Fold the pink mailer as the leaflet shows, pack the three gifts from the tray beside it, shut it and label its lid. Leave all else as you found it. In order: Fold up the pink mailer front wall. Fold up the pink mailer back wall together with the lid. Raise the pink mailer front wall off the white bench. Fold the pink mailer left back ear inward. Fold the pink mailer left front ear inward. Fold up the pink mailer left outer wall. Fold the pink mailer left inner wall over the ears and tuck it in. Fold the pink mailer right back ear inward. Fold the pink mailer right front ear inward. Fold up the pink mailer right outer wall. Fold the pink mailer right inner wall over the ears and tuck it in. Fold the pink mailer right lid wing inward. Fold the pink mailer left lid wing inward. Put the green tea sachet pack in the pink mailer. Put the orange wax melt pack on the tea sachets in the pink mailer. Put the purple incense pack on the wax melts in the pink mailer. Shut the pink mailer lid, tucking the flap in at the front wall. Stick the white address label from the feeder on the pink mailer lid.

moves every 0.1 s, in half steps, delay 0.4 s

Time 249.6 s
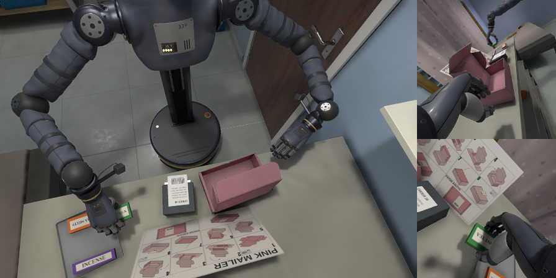C567 R437699265500600500540500408049t515513624i521578626m504578625r487577622l472574609e367660340 L575702322470593478573537557025t515473624i521433625m504433625r488433621l473431609e602665422

R606498568500504500500
R604498567e583534475
R607498567500502500500e589532476
R609498563500502500500e600530478
R610502559502502501500e609528482
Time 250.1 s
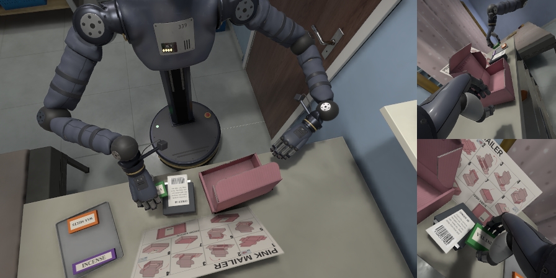C567 R466699283500600500536500407049t515513624i521578626m504578625r487577622l472574609e383671334 L575702322470593478573537557025t515473624i521433625m504433625r488433621l473431609e602665422

R611504553e612522489
R615504550e615516495
R616504546e614510500
R615508539e611504505
R608516513e598494506
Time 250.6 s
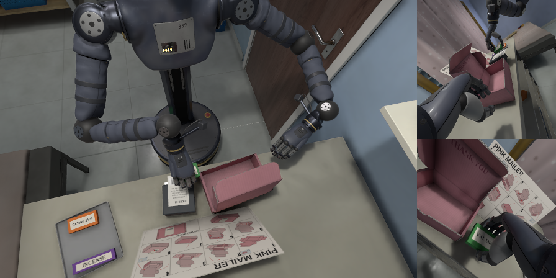C567 R495699300500600500535500406049t515513624i521578626m504578625r487577622l472574609e411678329 L575702322470593478573537557025t515473624i521433625m504433625r488433621l473431609e602665422

R597524482499500497500e582486505
R580534454
R562544440e548476493
R539554447e528476487
R521562464e510482488
